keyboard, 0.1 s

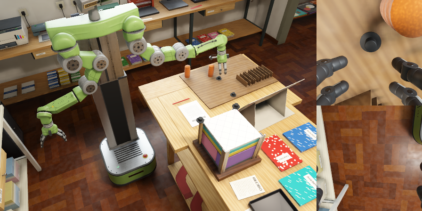R -771 1263 978, -11 99 -8, 91 14 40, 126, tips 18 -74 147, 18 74 147, -18 74 147, -18 -74 147. L 425 1116 1482, 16 99 -2, 11 1 99, 56, tips 18 36 147, 18 -36 147, -18 -36 146, -18 36 146. Base. Camera 2070, -4 70 71, 100 6 0

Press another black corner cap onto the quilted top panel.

L> f2
